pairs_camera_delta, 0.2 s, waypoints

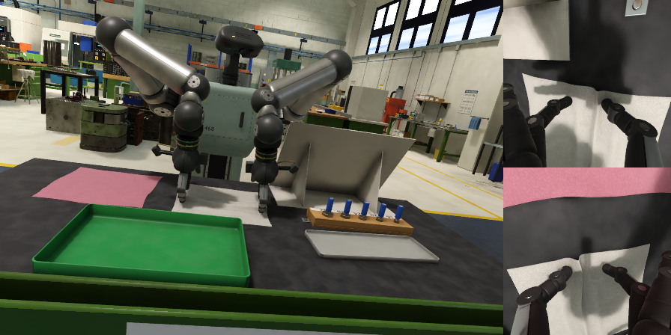R -195 68 911, -16 85 50, 2 -50 87, 46, tips 0 -32 145, 23 103 129, 0 31 147, -23 103 129. L 29 100 931, -7 86 50, 1 51 -86, 44, tips 0 31 145, 23 -102 129, 0 -31 147, -23 -102 130. Base. Camera 1231, 15 -95 -26

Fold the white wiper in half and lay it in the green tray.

R: position x=+0 y=+1 z=+1 rotation rx=-1.3 ry=-0.2 rz=-0.1 grip=+8 thumb thumb_x=+0 thumb_y=-4 thumb_z=+0 index index_x=+0 index_y=+0 index_z=+0 middle middle_x=+0 middle_y=+3 middle_z=+0 ring ring_x=+0 ring_y=+0 ring_z=+0 | L: position x=+0 y=+0 z=+2 rotation rx=-1.2 ry=-0.2 rz=-0.1 grip=+10 thumb thumb_x=+0 thumb_y=+6 thumb_z=+0 index index_x=+0 index_y=+0 index_z=+0 middle middle_x=+0 middle_y=-4 middle_z=+0 ring ring_x=+0 ring_y=+0 ring_z=+0 | base forward=+0 left=+0 turn_left=+0.0
